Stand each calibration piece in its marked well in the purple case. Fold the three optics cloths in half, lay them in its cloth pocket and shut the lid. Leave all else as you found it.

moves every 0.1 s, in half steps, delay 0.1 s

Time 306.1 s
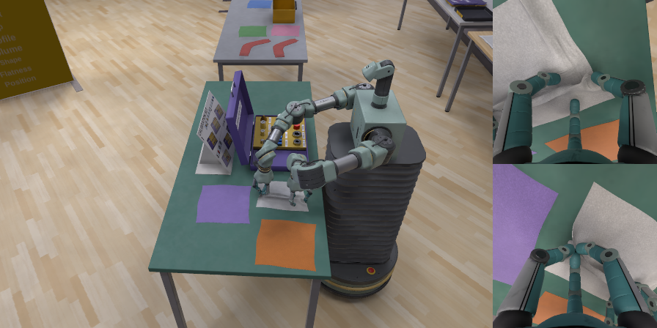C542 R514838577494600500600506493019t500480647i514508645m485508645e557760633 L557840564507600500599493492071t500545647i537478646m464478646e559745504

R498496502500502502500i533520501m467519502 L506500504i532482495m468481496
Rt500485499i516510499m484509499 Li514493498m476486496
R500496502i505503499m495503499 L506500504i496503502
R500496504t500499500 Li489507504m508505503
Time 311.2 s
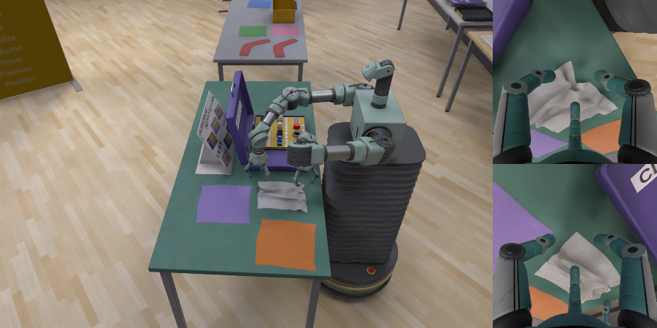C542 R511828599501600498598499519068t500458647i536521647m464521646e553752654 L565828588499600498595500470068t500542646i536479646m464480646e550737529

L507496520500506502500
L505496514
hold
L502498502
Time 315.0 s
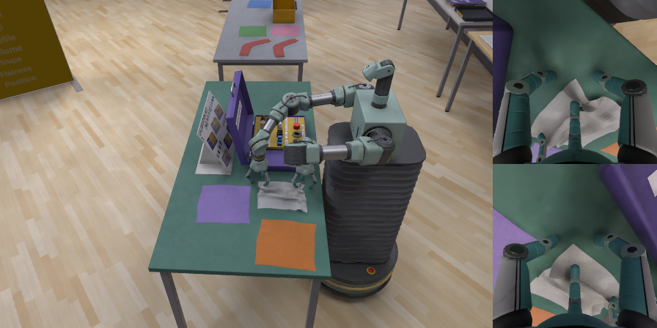C542 R512840599502600499598499519060t500464647i536520647m468518646e553759652 L566840591498600499585501447060t500539647i534481647m468482647e547744535

R508502493t500505500i495499500m504498500 L492502497t500493500i495503500m505503500
R507502491t500505500m504498500 L494502496i495502500m505503500
R509502491t500505500m504498500 L494500494t500494500m505503500
R509502491t500505500i499502500m504498500 L494502494t500493500i495502500m505503500
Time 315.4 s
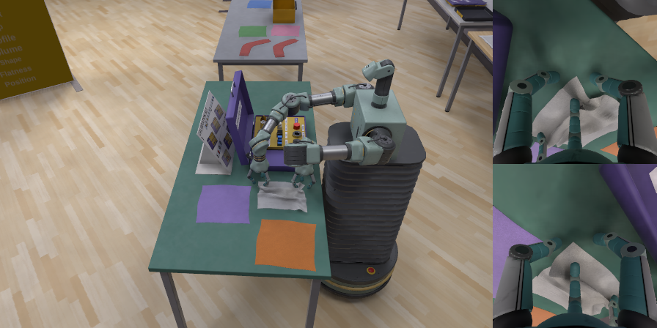C542 R512840598502600499598499519052t500470647i536518647m473516646e553759651 L565840590498600499585501447049t500534647i529484647m473484647e547744534

R510502493t500505500m504498500 L494502494t500493500i495503500m505503500
R510502493t500505500m504497500 L494502496t500493500i495503500m505503500
R510502493t500505500m504497500 L492502497t500493499i495503500m505503500
R510502493t500505500m504497500 L492502497t500492499i495503500m505503500
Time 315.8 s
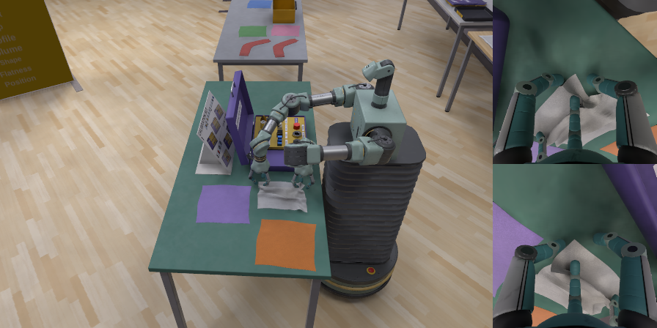C542 R513840597501600499598499519045t500476647i537518646m478513646e553759651 L564840589498600499585501447037t500529648i523487647m479488647e548743534

R510504493t500505500m504498500 L492500497t500492499i495503500m505503500
R510504493t500505500m504498500 L492500497i495503500m505503500
R512502493t500505500i499502500m504498500 L494500496t500494500i495503500m505503500
R514502493t500506500m504498500 L494500496t500495500i495502500m506503500
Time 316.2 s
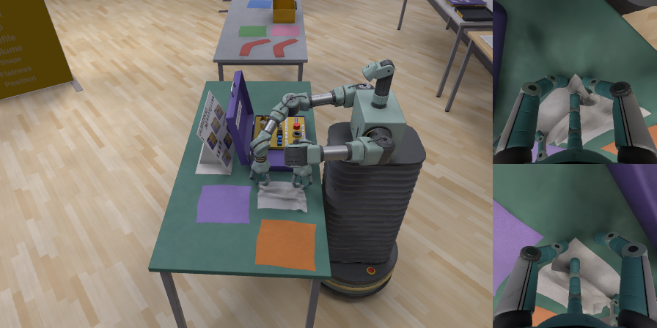C542 R513840596501600499598499519039t500481647i538519647m482510646e553759651 L563840589498600499585502447024t500520647i519490647m485491647e548743533

R514502493t500506500m504498500 L496502496t500495500i494502500m506503500
R512504493t500506499m504498500 L496502496t500494499i494502499m506503499
R512504495t500506499m504497500 L496502498t500494499i494502499m506503499
R512502495t500506499m504497500 L496502498t500495500i494502499m506503499
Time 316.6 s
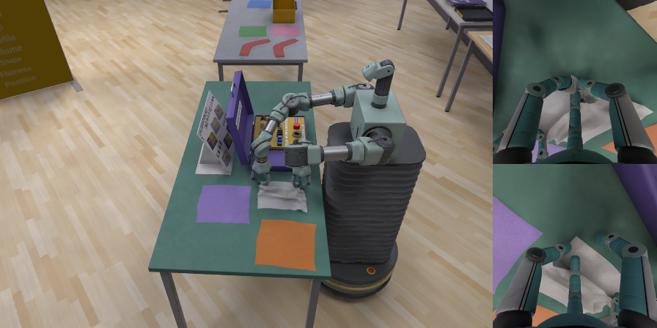C542 R514840595501600499598499519031t500487647i537520646m487508647e553759651 L561840588497600499585502447011t500514646i514493647m490494647e548743532

R512502495t500505500m504498500 L498500498t500496501i495502500m505503500
R510502495t500505500i499502500m504498500 L498500498t500495500i495502500m500499500
R510504495t500506500m505497500 L496502498t500499499i494503499
R510504495t500506499 Li493503499m500500499
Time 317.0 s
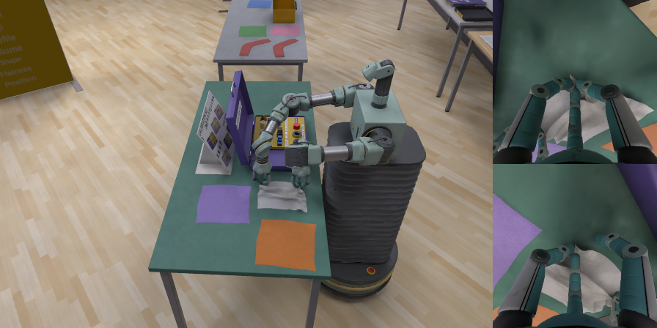C542 R515839594501600498598499519025t500491647i537521646m491506647e554759650 L561839588497600499585502447005t500510647i510494648m492495648e548743531

Rt500507499m505496499 L498502498i494503499
R508504497t500503498m506496499 Li493503499
Rm506496499 L500502496t500499500i493503499
R508504499t500508496i494496499m507495495 Li492503499
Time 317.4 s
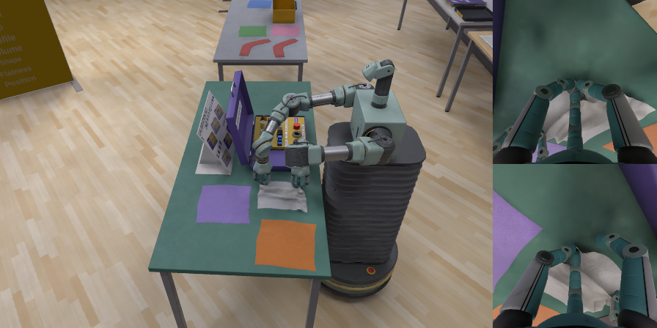C542 R516839594501600498598499519022t500493648i537521646m494504648e554759650 L560839588497600500584502446005t500512647i508497648m491495647e548743531

Rt500519490i479488494m519488485 L502502496t500494497i489505494m509504495
Rt500528482i467481486m529483472 Lt500483491i475513482m523512485
Rt500530478i468482483m532478466 Lt500473482i465519467m533518471
Rt500529479i480489489m531475467 Lt500471480i463520463m536520467
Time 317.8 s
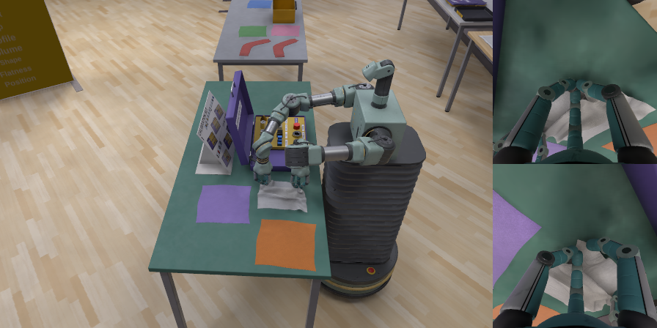C542 R516840594502600498598499519000t500500645i513507638m500509645e554759650 L560839588497600500585502447002t500510646i507498648m492496647e548742531

R504498502i489495496m530472468 L502502498498500500500
Rt500526481i490496496m529471468 Lm535520468
Rt500498502i511508510m496490502
Ri508507509m498489501 L502500498
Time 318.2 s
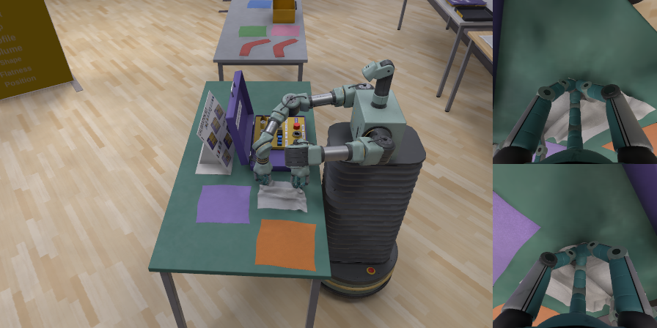C542 R516840594502600498598499519000t500502645i511504638m502511646e554759650 L560839588497600499584502446001t500510646i506498648m492496646e548742531

R502494502i506506508 L502494498
R502490500i499501502 L502490498
R502486500i496498500 L502484498
R502480500i495498500 L502480500
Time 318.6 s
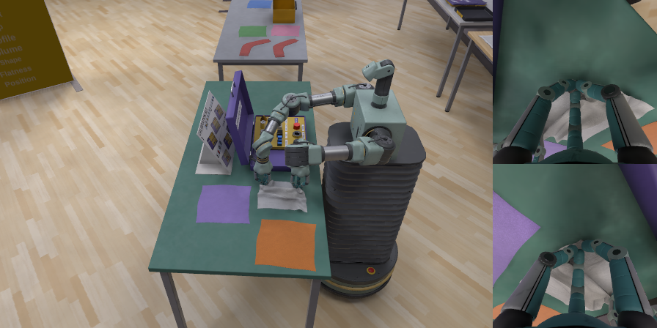C542 R516839594502600498598498519005t500496648i517510647m499508648e554758650 L560839587497600499585502447001t500510646i506498648m492496646e548741531

R502478502i496498500 L504480502
R504478502i496498500 L504480502
R504486502t500503498i496497500m500494498 L504486502
Rt500500498i495497500m498495498
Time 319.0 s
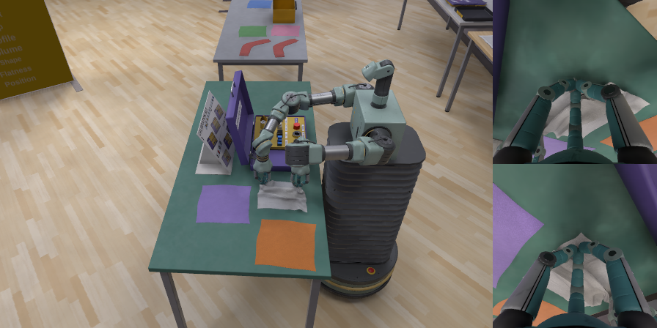C542 R516836594502600498598499519002t500496648i513507647m498507649e553756651 L560835587497600499585502447001t500510646i506498648m492497646e549739530

Ri495497499m498495498
Ri494497499
Ri494497499
hold
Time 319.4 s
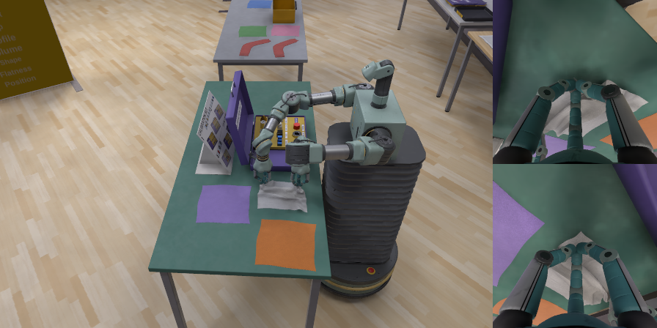C542 R516835594502600498598498519000t500493648i509505647m496506648e553756651 L560835587497600499585502447001t500510646i506498648m492497646e549739530

Rt500506497i494497496m505494496
Rm506494496
hold
hold
Ri494498498
hold
Rt500505498m505495497
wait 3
R502496502500502500500t500503498i496498497m503496497
R500494500500504502500t500490500i507505500m492503500
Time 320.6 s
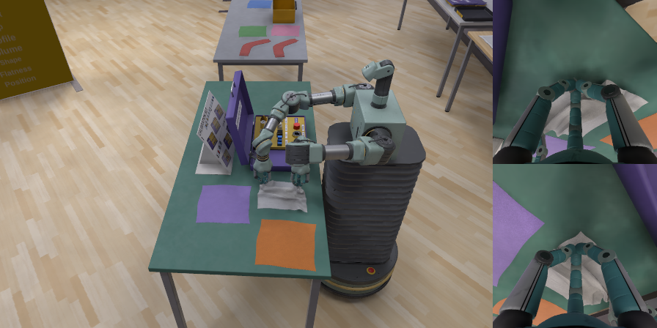C542 R516835594502600498598499519000t500494647i508504647m496505648e553756651 L560835587497600499585502447001t500510646i506498648m492497646e549739530

R498492500500506502500t500473501i523514501m474513501
R498492500500508502500t500464500i528517500m471515500
R498492500500508502500t500474499i525515499m472516499
R500492500500508502500t500484498
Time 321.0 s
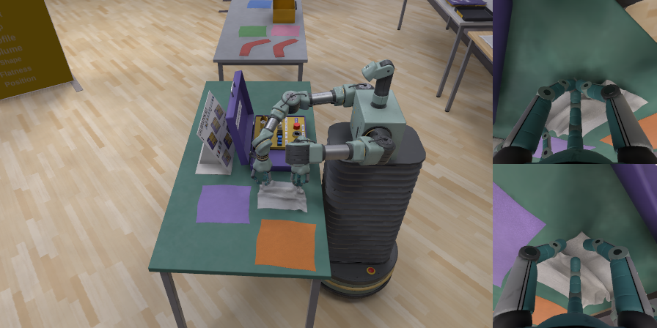C542 R515835593501600498599499515052t500464648i530517648m473517648e553755650 L560835587497600499585502447001t500510646i506498648m492497646e549739530

R500492500500506502500m491505499
R498492500500506502500t500497500m497501500
R498492500500506502500
R498492500500508502500
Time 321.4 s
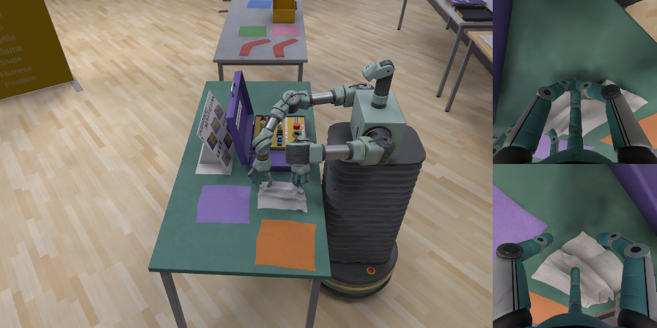C542 R515834593500600499599501511076t500454647i540523646m460523647e553755650 L560835587497600499585502447001t500510646i506498648m492497646e549739530

R498492500500508502500
R498492500500506502500
R498492500500506502500
R500492500500506502500
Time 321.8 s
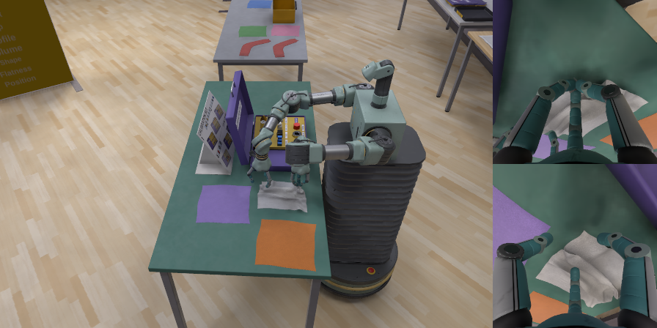C542 R514833593499600499600502507076t500454647i540523646m460523647e554754649 L560835587497600499585502447001t500510646i506498648m492497646e549739530

R500494500500508502500
R498494502500508502500
R498494502500508502500
R498492502500506502500
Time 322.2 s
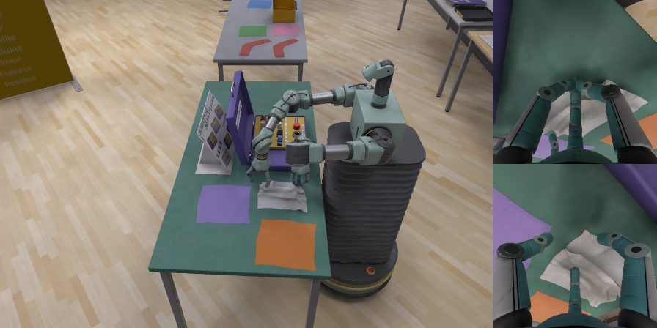C542 R513832593497600499600503502076t500454647i540523646m460523647e554754649 L560835587497600499585502447001t500510646i506498648m492497646e549739530

R498492500500506502500
R498492500500506502500
R498492500500506502500
R500492500500506502500
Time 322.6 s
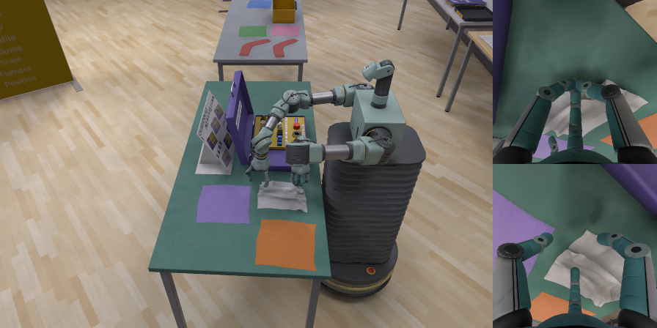C542 R512831592496600500600504498076t500454647i540523646m460523647e554753648 L560835587497600499585502447001t500510646i506498648m492497646e549739530

R500492500500508502500
R500492500500508502500
hold
hold
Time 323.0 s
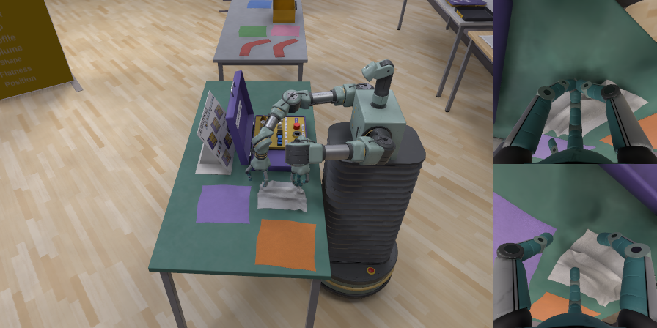C542 R511830592495600500600505493076t500454647i540523646m460523647e554753648 L560835587497600499585502447001t500510646i506498648m492497646e549739530

hold
R504500504t500505499i496498500m504497499
R507504508i496497500
R511510513498500502500t500505500i496497500m504497500
R513512515496500502500t500500501i499499500m500500501
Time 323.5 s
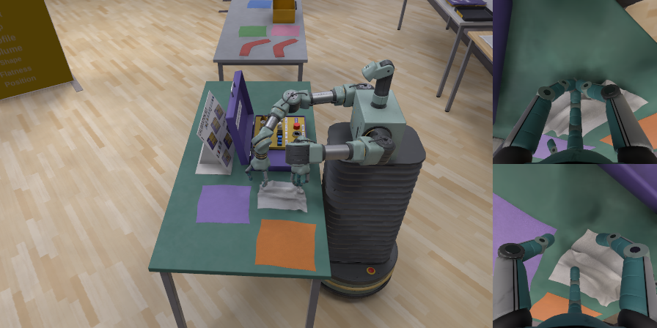C542 R512831593495600500600505493069t500458646i537521646m464521646e554753649 L560835587497600499585502447001t500510646i506498648m492497646e549739530

R513514515494498500500t500508499i490494498m510494498
R511516513t500502500i497499500m502499500
R509520511498500500500t500510498i489494498m512494497
R507520508t500498501i502502501m497502501
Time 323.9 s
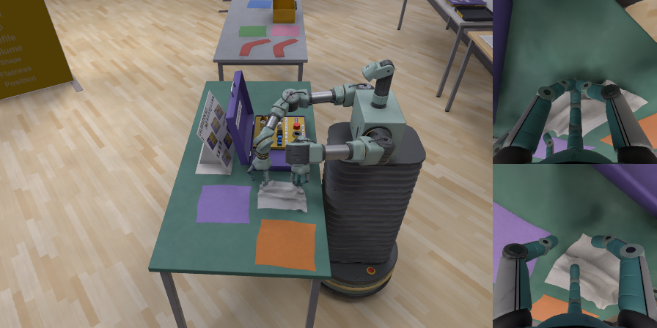C542 R513834595495600497600505493057t500463646i531518646m469518646e553755654 L560835587497600499585502447001t500510646i506498648m492497646e549739530

R504518504i503502501
R502516502t500495501
R502512502
R502508502
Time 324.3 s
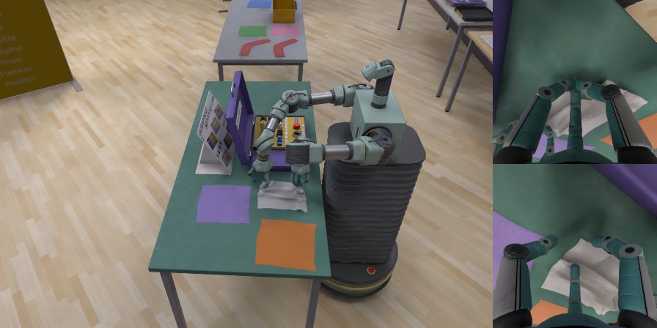C542 R514838595494600497600505493061t500461647i533519647m467519647e553758654 L560835587497600499585502447001t500510646i506498648m492497646e549739530

hold
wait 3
R504500502
R504502502
R502504502
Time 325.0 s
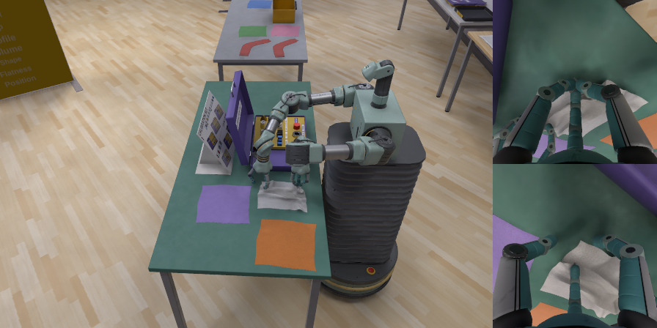C542 R514839595494600497600506493062t500461647i533519647m466520647e553758654 L560835587497600499585502447001t500510646i506498648m492497646e549739530

R502504502
hold
Ri501500501
hold
Ri502500501
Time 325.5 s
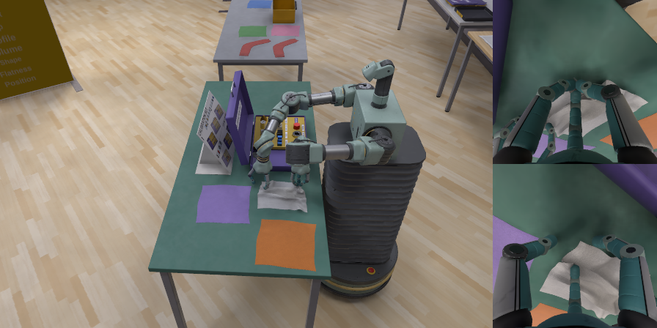C542 R514839595495600498600505493061t500461647i533519646m466520647e553758653 L560835587497600499585502447001t500510646i506498648m492497646e549739530

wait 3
R502504500t500506500i497498501m504497500
R504504498
R506502496t500506500m504497500
R506502494t500506500i496498500m505498500
R505502492t500506500i495498500m505498500
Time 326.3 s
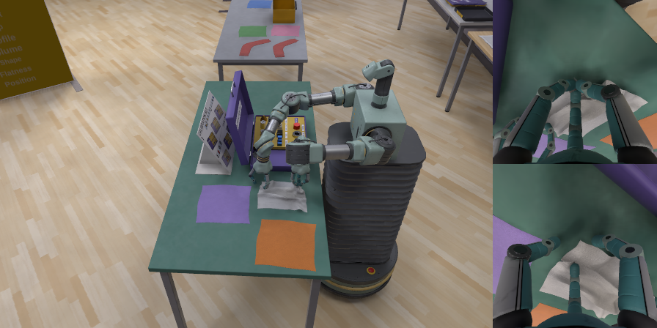C542 R514839595495600498600505493054t500467647i533518647m470517647e553758653 L560835587497600499585502447001t500510646i506498648m492497646e549739530

R505502490t500506500i498501500m505498500
R507502489t500506500i498501500m504497500
R507502491t500506500m504497500
R507502491t500506500i498502500m504497500
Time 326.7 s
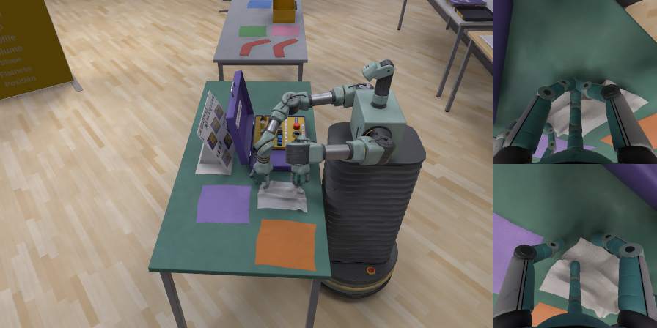C542 R515839594495600498600505493045t500475647i535517647m476514647e553758652 L560835587497600499585502447001t500510646i506498648m492497646e549739530

R507502491t500506500m505497500
R507502491t500506500m505497500
R507502491t500506500i498503500m505497500
R507502491t500506500m505497500
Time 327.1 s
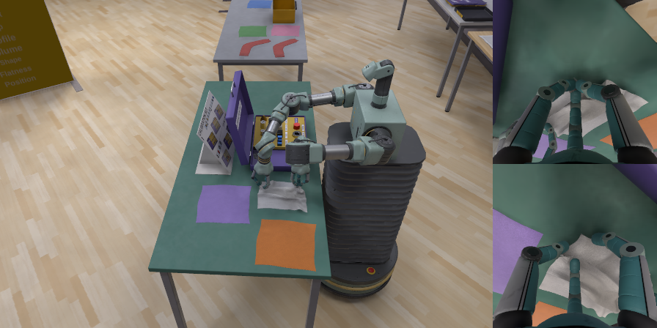C542 R515839593494600498600506493036t500483647i536517646m481511647e553758651 L560835587497600499585502447001t500510646i506498648m492497646e549739530

R507502491t500506500m505497500
R508502493t500506500i498503501m505497500
R507502491t500506500m505497500
R509502491t500506499i498503500m505497499
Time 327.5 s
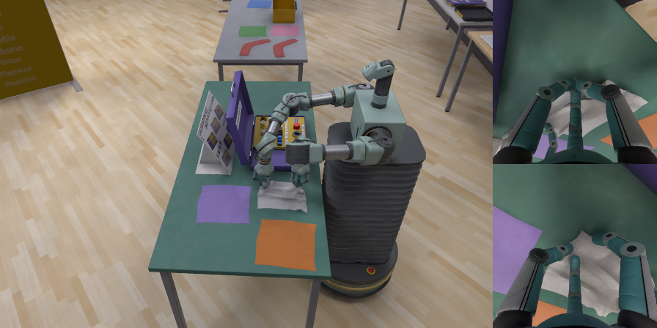C542 R516839591494600498600506493028t500490647i537517646m486508647e554758650 L560835587497600499585502447001t500510646i506498648m492497646e549739530

R509502491t500506499m505497499
R507502491t500505500m505497500
R507502491t500504500
R507502491t500504500i499503501m505497500
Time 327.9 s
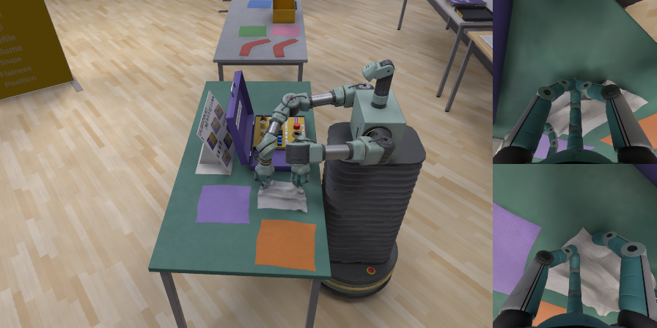C542 R516839590494600498600506493020t500496647i537517646m491505647e554759649 L560835587497600499585502447001t500510646i506498648m492497646e549739530

R508502493498500500500m505496499
R508504493m506496499
R506504496i499502500m507495498
R506504498t500505498i497501500m504497498
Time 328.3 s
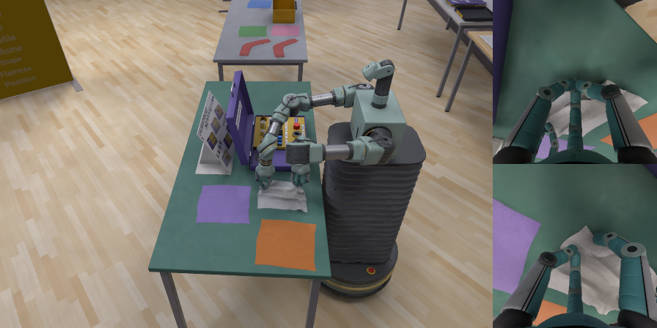C542 R517839589494600497600506493020t500496649i537518647m493505648e554759649 L560835587497600499585502447001t500510646i506498648m492497646e549739530

Rt500516491i483492496m517489488
R504502500t500526482i470484488m529482475
R504502500t500532475i464480481m536477464
Ri475486486m536476464
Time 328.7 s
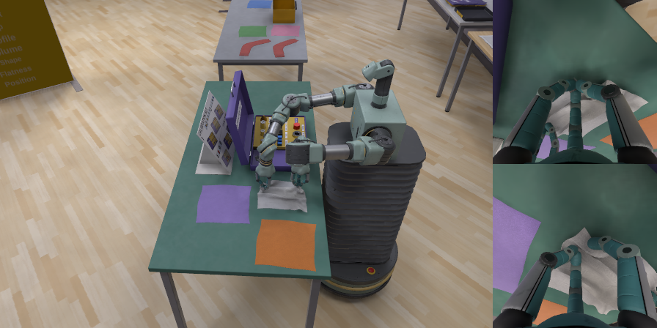C542 R517839588494600497600506493002t500499647i515509640m496508648e554759649 L560835587497600499585502447001t500510646i506498648m492497646e549739530

Rt500528478i487493493m535473464
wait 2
R504496502
R504490502
R504486502
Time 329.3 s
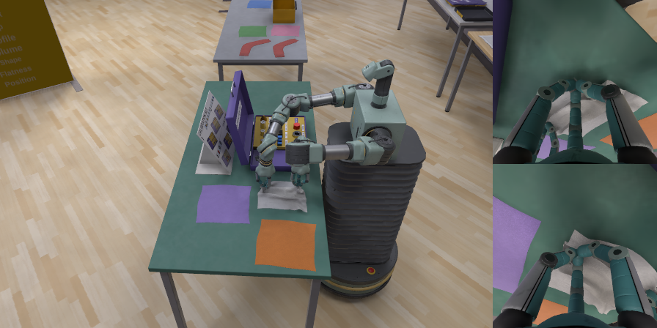C542 R517839588494600497600505493000t500500646i511507638m496508648e554758649 L560835587497600499585502447001t500510646i506498648m492497646e549739530

R504480502m536473463
R504480502
R502478502
R502480502
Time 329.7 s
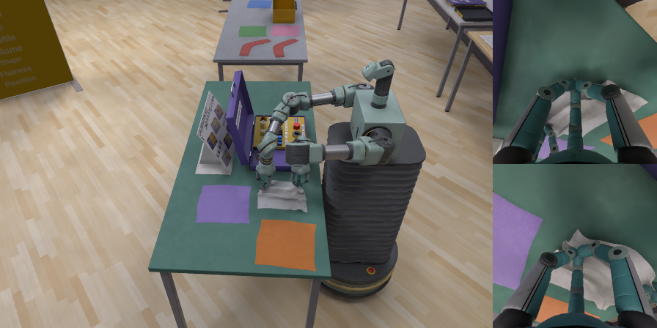C542 R517836588494600497600506493000t500500646i511507638m497508648e554756649 L560835587497600499585502447001t500510646i506498648m492497646e549739530

R502482502
R502488502
R502492502
hold
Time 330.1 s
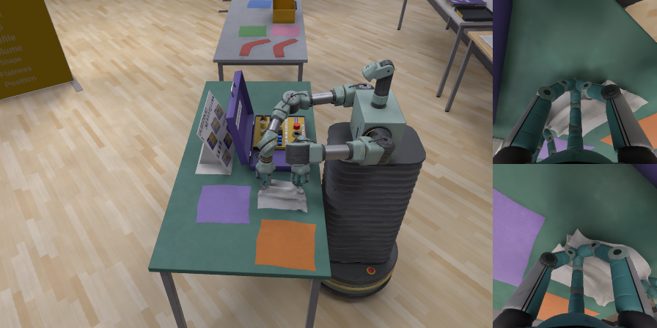C542 R517834588494600497600505493000t500500646i511507638m497508648e554755649 L560835587497600499585502447001t500510646i506498648m492497646e549739530

hold
hold
R500488502 L502488500
R498476504 L500478500
R496462504502500498500 L500464500
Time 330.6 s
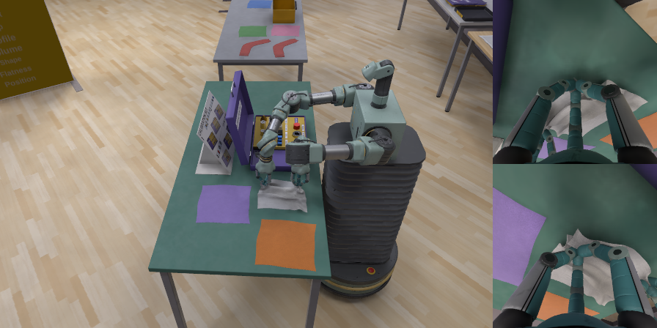C542 R517832588494600497600506493000t500500646i511507638m497508648e554754649 L560834587497600499585502447001t500510646i506498648m492497646e549738530

R496452504502500496500 L500454500500500498500
R494446502502500496500 L498448500
R492444505502500496500 L498446498502500498500
R492444505502500496500 L498448498
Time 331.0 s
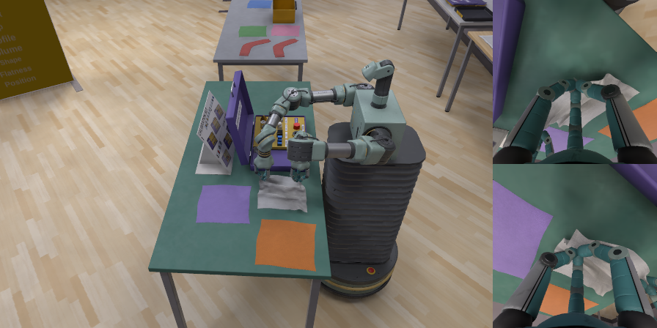C542 R515823589497600498600503493000t500500646i511507638m497508648e554748648 L559825587498600499585501447001t500510646i506498648m492497646e551731527

R494444504502500496500 L498448500500500498500
R494444504502500496500 L498448502500500498500
R496444506 L498448502
R496444506502500498500 L498446502
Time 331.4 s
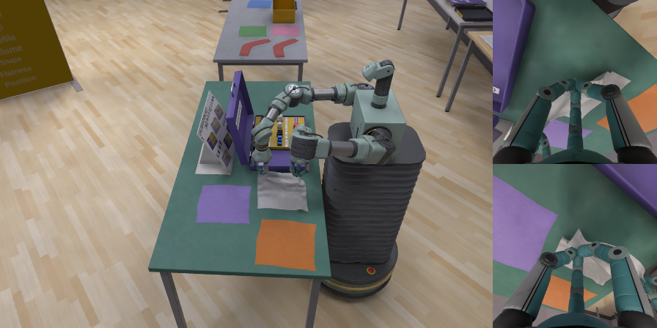C542 R514813590499600499600501493000t500500646i511507638m497508648e555742647 L558816587499600500585501447001t500510646i506498648m492497646e554725525

R498446506 L500448502500500498500
R498446506 L500448504
R501444508 L500448504
R501444510 L500448506
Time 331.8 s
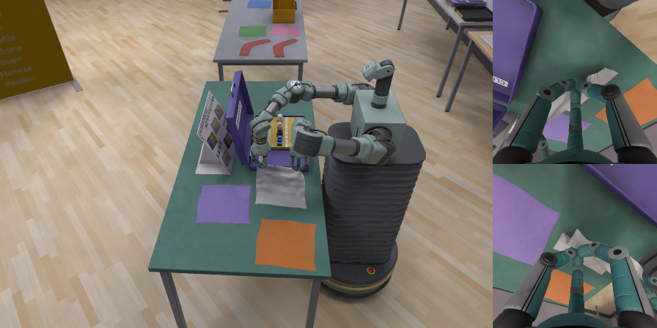C542 R513803590500600500600500493000t500500646i511507638m497508648e556736646 L558806587500600500585500447001t500510646i506498648m492497646e557719523

R503444510 L503448508
R503444510 L503448508
R503444510 L503448510
R501444510 L503448508
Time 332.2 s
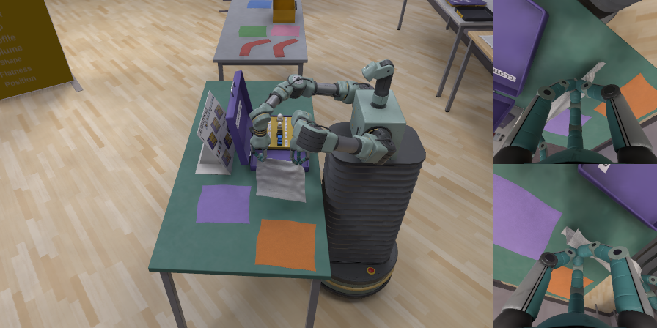C542 R513794592500600500600500493000t500500646i511507638m497508648e557730647 L558797588500600500585500447001t500510646i506498648m492497646e560713522

R503444510 L503448508
R503444508 L503448508
R503444508 L503448508
R503446510 L503448510
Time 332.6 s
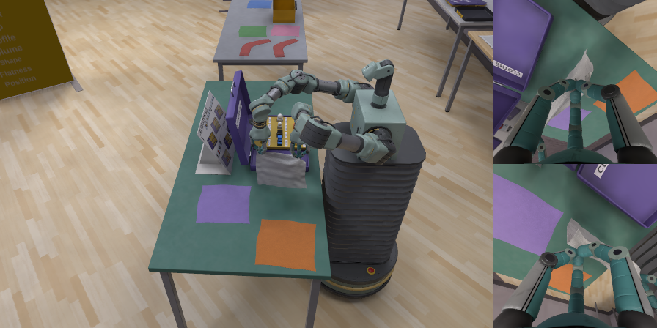C542 R513784593500600500600500493000t500500646i511507638m497508648e559724647 L558788589500600500585500447001t500509646i506498648m492497646e563708522

R503446510i487492492 L503448508
R503452510 L503448510
R503458508 L503448508
R502468506 L503454508
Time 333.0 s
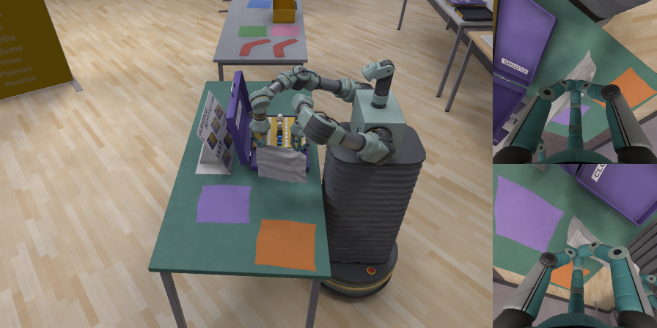C542 R512775594500600500600500493000t500500646i511507638m497508648e561719646 L558778590500600500585500447000t500509646i506498648m491497646e566704523

R502476506 L504462506
L502470506
L502478504
L502488504e504492504
